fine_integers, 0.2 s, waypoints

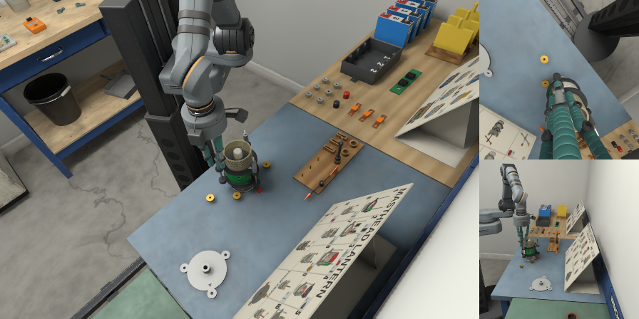R 237 -364 988, 0 0 -100, -86 50 0, 22. Base. Camera 512 -845 1667, -25 57 -78, 96 25 -12
23691,-36383,98780,-15653,27221,2,2232,0,0,0

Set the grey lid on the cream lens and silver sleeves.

23636,-36408,99050,-15681,27220,7,2444,-2,-6,1
